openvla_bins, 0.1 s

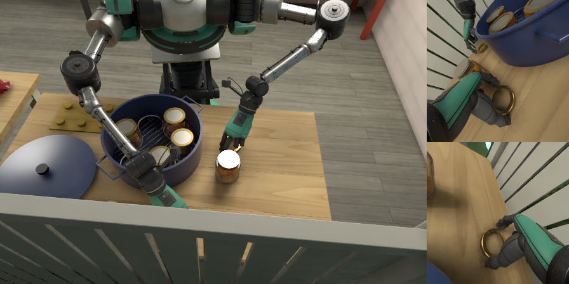R -105 221 873, -2 59 81, 72 57 -40, 83, tips 15 -2 124, 24 96 126, 6 95 125, -10 40 66, -21 39 60. L 64 1 1036, -2 59 81, 54 -68 50, 82, tips 15 2 124, 24 -95 126, 7 -96 125, -10 -40 66, -21 -39 60. Base. Camera 854, 2 -59 -81

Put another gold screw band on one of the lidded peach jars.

128 128 128 128 128 128 219 128 128 128 128 128 128 128 128 128 128 128 128 128 128 128 128 128 128 128 128 128 219 128 128 128 128 128 128 128 128 128 128 128 128 128 128 128 128 128 128
